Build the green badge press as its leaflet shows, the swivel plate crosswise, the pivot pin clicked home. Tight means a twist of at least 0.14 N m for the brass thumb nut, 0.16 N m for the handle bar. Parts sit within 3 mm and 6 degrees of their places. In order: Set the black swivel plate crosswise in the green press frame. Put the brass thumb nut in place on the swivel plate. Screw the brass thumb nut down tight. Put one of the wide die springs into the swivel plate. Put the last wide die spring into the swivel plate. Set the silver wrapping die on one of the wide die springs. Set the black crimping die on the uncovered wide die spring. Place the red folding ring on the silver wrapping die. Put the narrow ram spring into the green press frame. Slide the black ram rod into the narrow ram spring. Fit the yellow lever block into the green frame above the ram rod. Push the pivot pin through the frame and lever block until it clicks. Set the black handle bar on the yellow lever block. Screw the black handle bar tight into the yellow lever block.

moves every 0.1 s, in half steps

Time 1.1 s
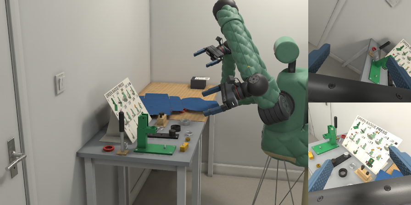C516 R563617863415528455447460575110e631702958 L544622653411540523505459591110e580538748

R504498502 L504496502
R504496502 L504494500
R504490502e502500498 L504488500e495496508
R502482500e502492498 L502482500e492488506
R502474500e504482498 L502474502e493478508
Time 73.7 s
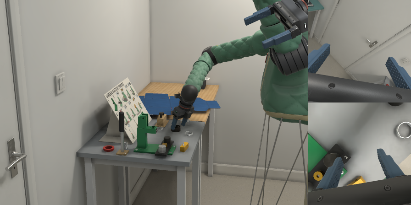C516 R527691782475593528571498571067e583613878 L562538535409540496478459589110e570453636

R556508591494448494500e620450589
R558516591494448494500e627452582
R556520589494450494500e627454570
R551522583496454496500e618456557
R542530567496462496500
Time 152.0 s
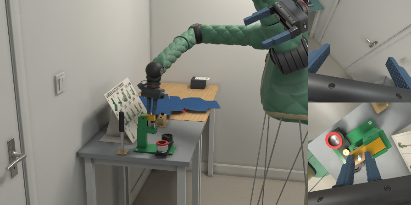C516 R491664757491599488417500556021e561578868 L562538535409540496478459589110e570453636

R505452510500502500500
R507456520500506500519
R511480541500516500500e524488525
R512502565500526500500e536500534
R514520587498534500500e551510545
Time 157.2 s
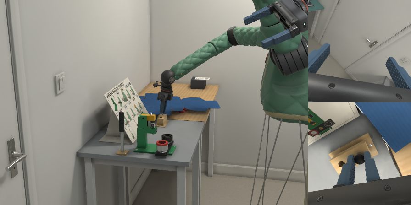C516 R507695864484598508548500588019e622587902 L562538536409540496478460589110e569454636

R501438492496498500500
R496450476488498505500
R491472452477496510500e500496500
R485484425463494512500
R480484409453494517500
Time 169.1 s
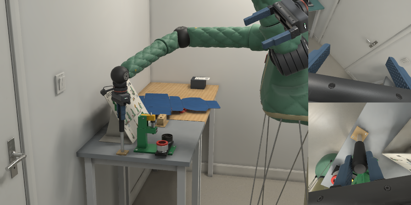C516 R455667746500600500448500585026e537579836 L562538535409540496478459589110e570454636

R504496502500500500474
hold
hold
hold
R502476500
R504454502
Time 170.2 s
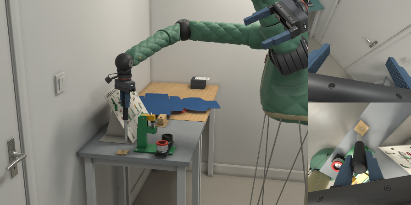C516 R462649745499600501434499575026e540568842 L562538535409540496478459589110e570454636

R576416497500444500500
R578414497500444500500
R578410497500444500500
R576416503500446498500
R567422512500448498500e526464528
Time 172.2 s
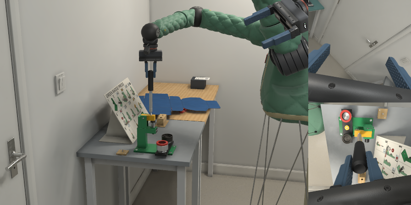C516 R491618757499600500400499497026e559554863 L562538535409540496478459589110e570454636

R504510498
R502512502
R504510504
R504504504
hold
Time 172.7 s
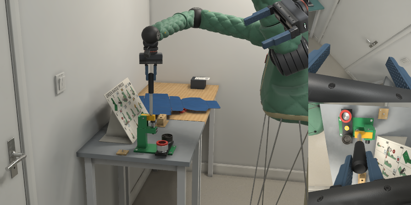C516 R491621757499600501400499497026e558555863 L562538535409540496478459589110e570454636

hold
hold
R502502502500544500500e494498492
R502502504500590500500
R502502504500610500500e493492490
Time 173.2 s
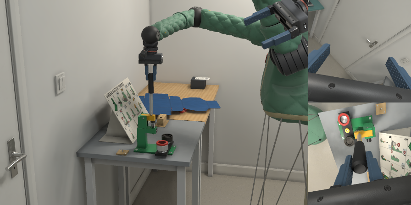C516 R491621757500600501404499526026e558554863 L562538535409540496478459589110e570454636

R504502504500614500500
R504502504500616500500
R506500504500618500500e498492496
R506500504500618500500
R506500502500616498500e496488492
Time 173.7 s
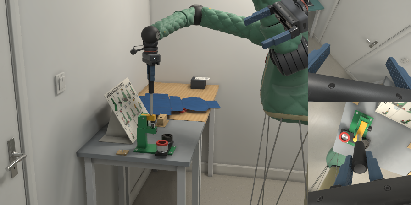C516 R491621757500600500472500596026e559551863 L562538535409540496478459589110e570454636

R504500502500614498500
R504500502500614498500
R506500502500612498500e496490492
R506500502500612498500
R506500502500614498500
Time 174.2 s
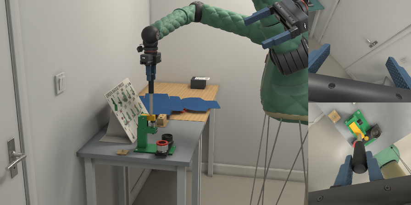C516 R492621757500600499568501574026e559546862 L562538535409540496478459589110e570454636

R506500502500612498500e495488490
R506500502500612498500
R504500500500612498500
R504502500500596498512e491490487
R504502502500554498500
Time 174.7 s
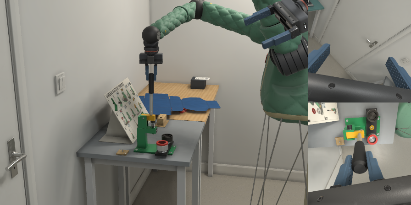C516 R492621757499600499599501487026e560542861 L562538535409540496478459589110e570454636

hold
hold
R502496502500482500500
R502496502500442500500
R504496502500406500500
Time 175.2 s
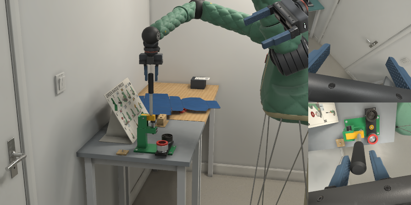C516 R492622757500600499600500496038e560542862 L562538535409540496478459589110e570454636

R504498502500390500500e492524499
R502498502500386500500
R500496502500386500500
R502498502500388500500e492522499
R502498502500388500500
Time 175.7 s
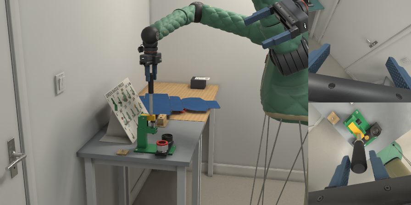C516 R492622757501600499558500582038e559547862 L562538535409540496478459589110e570454636

R502498502500388500500
R502498502500390500500e492518497
R502498502500386500500
R502496502500386500500
R504498502500386500500e494520498
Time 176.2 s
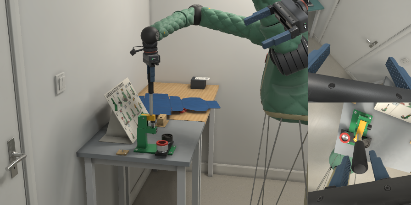C516 R491622757501600501461500592038e558551863 L562538535409540496478459589110e570454636

R502496500498388502500
R504498500498388500500
R504498502500388500500e494516496
R502498502500386500500
R502496502500386502500
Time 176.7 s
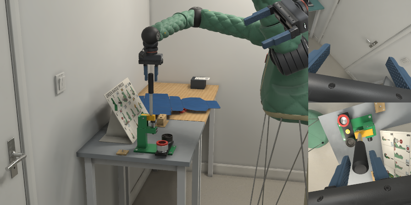C516 R491622757500600501401500515038e558555863 L562538535409540496478459589110e570454636

R502498502500388500500e496514498
R504498500500386500500
R504498500500388500500
R504498502500386500500e496516498
R502498502500386500500
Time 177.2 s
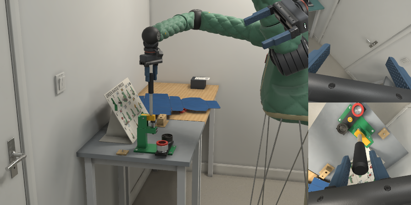C516 R492622757499600500435500424038e558558864 L562538535409540496478459589110e570454636

R502496502500388500500
R504496502500388500500e496514498
R504498502500388500500
R502498502500388502500
R502498502500386500500e496514498
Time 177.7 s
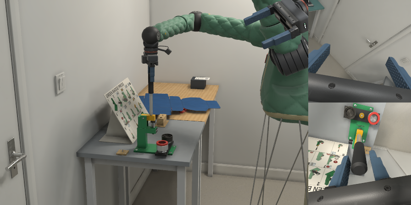C516 R492622757499600499529499404038e559561865 L562538535409540496478459589110e570454636

R502496502500388500500
R504496500500418500500
R504498502500464502500
hold
R502498502
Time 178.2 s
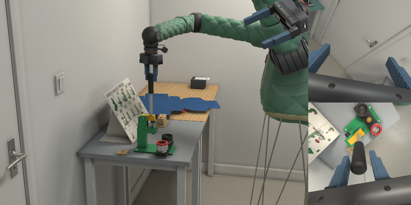C516 R492622757499600499576500436038e559562865 L562538535409540496478459589110e570454636

R502498500500502500462
hold
hold
hold
hold
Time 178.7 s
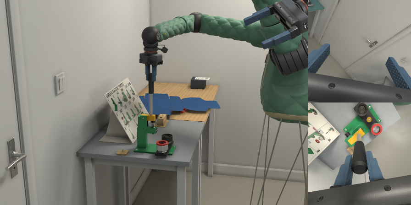C516 R491622757499600499576500435026e558562865 L562538535409540496478459589110e570454636

R504496502500532500500
R502496502500576500500e496492494
R502498502500606500500
R502498502500614500500
R502498502500612500500e494496492
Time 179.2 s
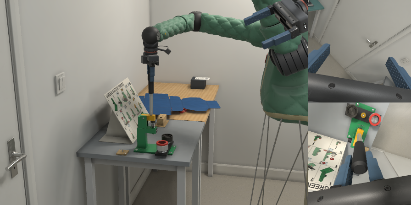C516 R491622757499600500521500402026e558560864 L562538535409540496478459589110e570454636

R502498502500612500500
R502498502500612500500
R502498504500614500500e496492494
R502498504500612500500
R502498504500614500500
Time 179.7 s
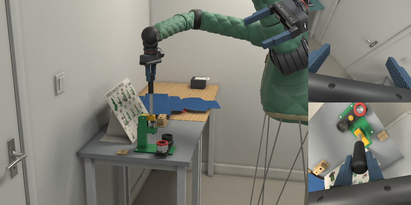C516 R491622757499600500428500431026e558557864 L562538535409540496478459589110e570454636

R502498504500612500500e493492490
R502498504500612500500
R502498504500614500500
R502498504502612500500e494494492
R502498504502612500500
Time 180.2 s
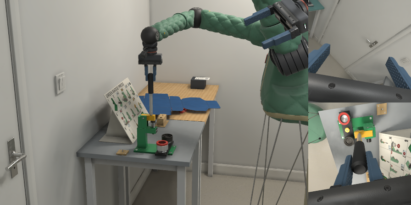C516 R491622757501600501403500524026e558555863 L562538535409540496478459589110e570454636

R504498504502614500500e496492494
R504498504500612500500
R504498504500614500500e498488494
R504498504502614500500
R506498502502612500500
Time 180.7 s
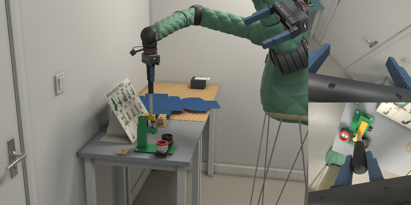C516 R491622757501600500470501595026e559551863 L562538535409540496478459589110e570454636

R506498502502612500500e496490492
R504498502502612500500
R504498502502614498500
R504498502500612498500e495486490
R506498502500614500500
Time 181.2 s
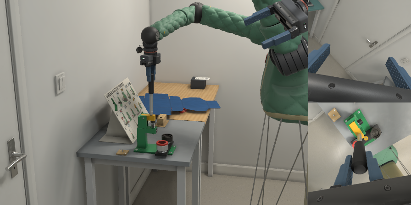C516 R491622757501600499565501576026e559547863 L562538535409540496478459589110e570454636

R506498502502612500500
R504498500502612498500
R502498502500614498500e493482486
R502498502500602498513
R504498502500564498500
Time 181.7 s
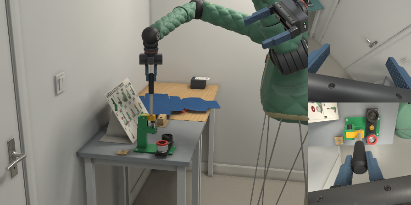C516 R492622757500600498599500488026e560542862 L562538535409540496478459589110e570454636

R504496502502524498500
R504496502
R502496502500490500500
R502498502500450500500
R504498502500410500500
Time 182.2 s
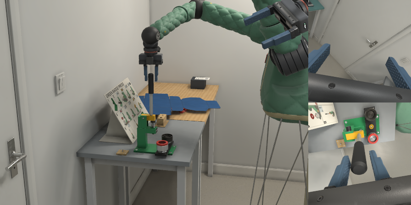C516 R492622757500600499600500492039e560542861 L562538535409540496478459589110e570454636

R504498502500392500500e492524501
R502498504500388500500
R502496504500388500500
R502498502498388500500e494524500
R502498502498386500500
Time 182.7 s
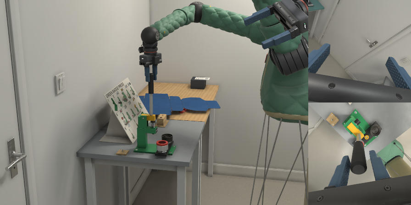C516 R492622757501600499569499573039e559547862 L562538535409540496478459589110e570454636

R502496504500388500500
R502498504500386500500e492518497
R502498502500388500500
R502498500500386500500
R502498500500390500500
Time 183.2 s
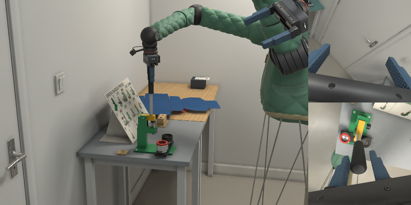C516 R491622757502600501465500594039e558551863 L562538535409540496478459589110e570454636

R502498502498388500500e494518496
R502496502498386500500
R504496502500388500500
R504498500500386500500e494518498
R502498500498386500500
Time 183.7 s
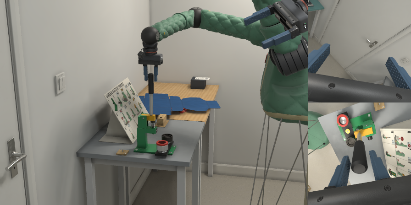C516 R491622757501600501402500520039e558555863 L562538535409540496478459589110e570454636

R502496500498388500500e496512498
R502498502500390500500
R502498502500390502500
R504498502500386500500e496516498
R504498502500386500500
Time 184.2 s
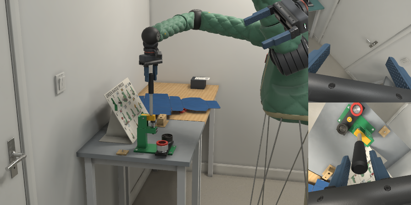C516 R491622757499600501430500428039e558558864 L562538535409540496478459589110e570454636

R502496500500384500500
R502498500500386500500e496514498
R502498502500386500500
R504498502500388500500
R504498502500386500500e496516498
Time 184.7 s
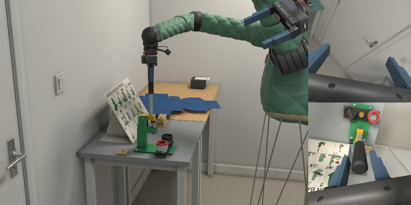C516 R491622757499600499524500403039e558560865 L562538535409540496478459589110e570454636

R504496502500386500500
R502496502500412500500
R502498502500454500500
R502498502500488500500
hold
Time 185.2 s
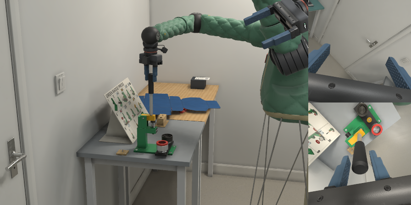C516 R491622757500600499576500435039e558562865 L562538535409540496478459589110e570454636

hold
R504498502500500500462
hold
hold
hold
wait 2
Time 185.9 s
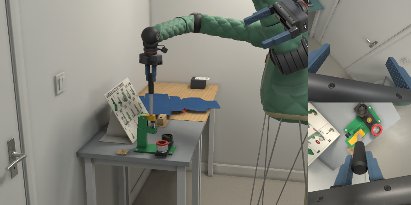C516 R491622757500600499576500435026e558562865 L562538535409540496478459589110e570454636

R502496502500524500500e496496494
R502496502500568500500
R502496502500600500500
R502496502500612502500e498494498
R502496504500614502500
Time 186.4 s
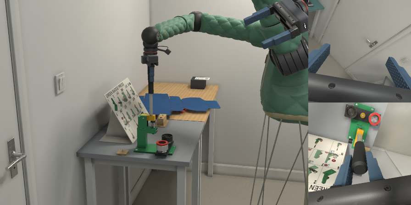C516 R491622757499600499525499403025e559560865 L562538535409540496478459589110e570454636

R504496504500614500500
R504496504500612500500e496492494
R504498504500614500500
R504498504500612500500
R504498504500610500500e496494494
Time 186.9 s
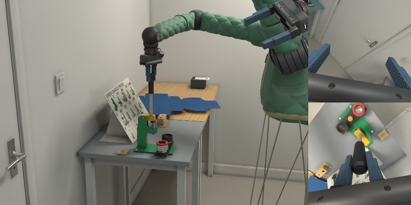C516 R491622757499600499424499435025e559558865 L562538535409540496478459589110e570454636

R504498502500614500500
R504498502500614500500
R504498502500612500500e493490490
R504498502500614500500
R504498502500614500500
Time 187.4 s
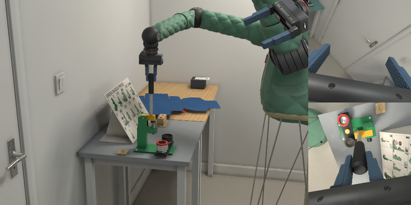C516 R492622757499600500405499531025e559555864 L562538535409540496478459589110e570454636

R504498502500612500500e493492490
R504498502500610500500
R504498502500612500500
R504498502500612498500e493490490
R504498500500614498500
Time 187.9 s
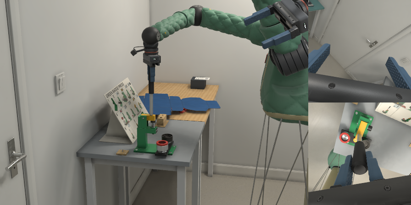C516 R492622757500600499476500597025e559552864 L562538535409540496478459589110e570454636

R504498500500612498500
R504498500500612498500
R504498502500612498500e493490490
R502498502500614498500
R502498502500614498500
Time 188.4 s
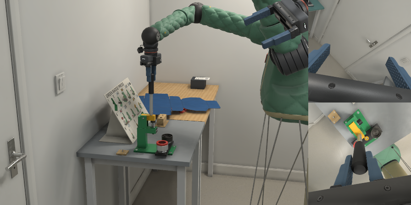C516 R492622757500600499569500572025e559548863 L562538535409540496478459589110e570453636

R502498502500614500500e495488490
R504498502500612500500
R502498502500614500500
R502498502500606498513e496488492
R502498502500574498500
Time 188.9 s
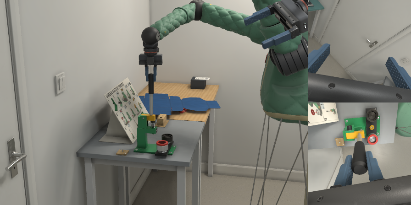C516 R491622757500600499599500483035e560544862 L562538535409540496478459589110e570454636

R504498502500530500500
hold
R502496502500496500500
R502496502500460500500
R504498502500416500500
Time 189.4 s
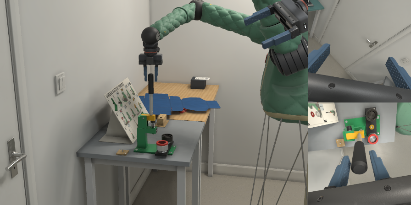C516 R491622757500600499600500496038e559544862 L562538535409540496478459589110e570454636

R504498502500390500500e492522499
R504496502500388500500
R504496502500390500500
R504498502500386502500
R504498502500386502500e494518498
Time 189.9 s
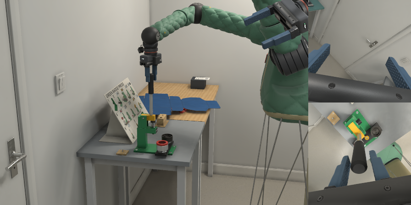C516 R492622757500600499557500582038e559549863 L562538535409540496478459589110e570454636

R504498504500386500500
R502496502500386500500
R502498502500388500500e494518498
R502498504500386502500
R502498504500386502500
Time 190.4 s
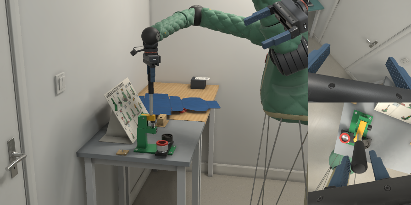C516 R492622757500600500460500591038e559552863 L562538535409540496478459589110e570454636

R504498502500388500500e494516496
R504496502500388500500
R502496502500386500500
R502498502500386502500
R502498502500388502500e496514498
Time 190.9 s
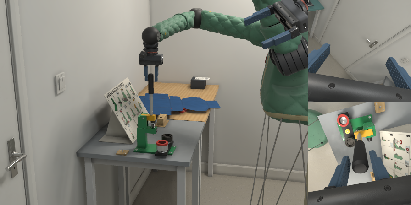C516 R492622757499600500401499514038e559556864 L562538535409540496478459589110e570454636

R502498502500388500500
R502498500502388500500
R502498500502388500500e494512496
R502496500500388500500
R502496502500386500500
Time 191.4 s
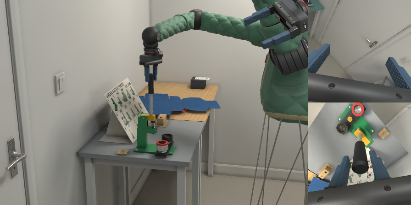C516 R491622757499600500435499424038e559558864 L562538535409540496478459589110e570454636

R504498502500386500500e496516498
R504498502500388500500
R502498502500386500500
R502498502500388500500e494510494
R502496502500388502500
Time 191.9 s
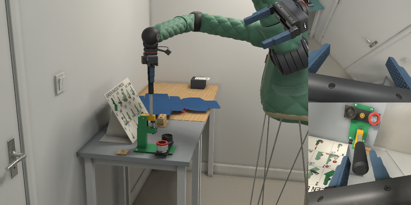C516 R491622757499600499530499405038e559560865 L562538535409540496478459589110e570454636

R504496502500390502500
R504498502500404500500
R504498502500444500500
R502498502
hold
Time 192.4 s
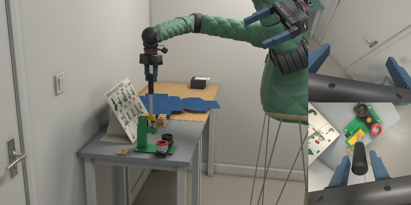C516 R491622757500600498576499435038e559563865 L562538535409540496478459589110e570454636

hold
R504496500500500500462
hold
hold
hold
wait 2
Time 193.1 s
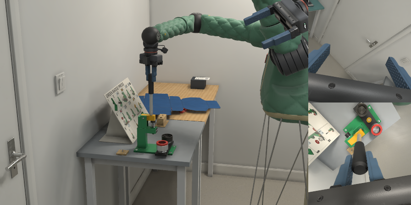C516 R492622757500600499576499435026e559562865 L562538535409540496478459589110e570454636

R502498502500518500500
R502498502500558500500e496492494
R504498502500594500500
R504498502500610502500
R502498502500610500500
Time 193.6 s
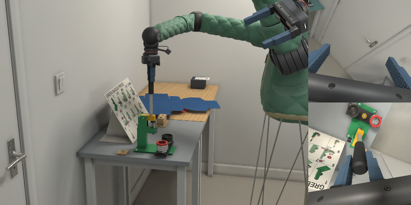C516 R492622757499600499538499408026e559560865 L562538535409540496478459589110e570454636

R502498502500614500500e494494492
R502498502500612500500
R502498502500612502500
R502498502500610502500e494496492
R502498502500614502500
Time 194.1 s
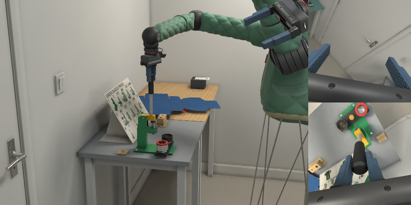C516 R491622757499600500434499425026e558558864 L562538535409540496478459589110e570454636

R502498502500612502500e496490494
R502498502500614502500
R502498504500612500500
R502498504500614502500e493492490
R502498504500614502500
